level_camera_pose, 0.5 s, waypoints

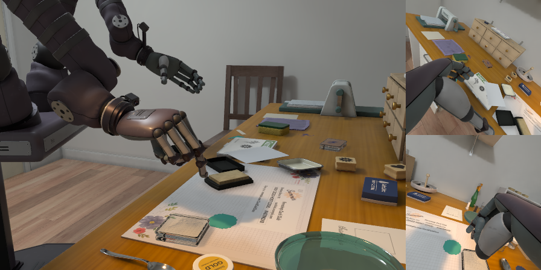R -9 208 586, 59 80 -4, 69 -54 -48, 0, tips 22 46 89, 15 46 144, 7 35 80, -9 32 70, -22 31 63. L -60 112 1087, 46 53 -71, -78 -13 -61, 114, tips 15 24 137, 21 -109 141, 4 -109 141, -13 -110 136, -28 -111 118. Camera 307, 0 24 97, 100 1 0
R498552396559580496569446452000t500500500i500500500m500500500r500500500l500500500 L485528522546553429422487439114t500500500i500500500m500500500r500500500l500500500

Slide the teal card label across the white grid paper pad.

R503563395563575480571434475000t500500499
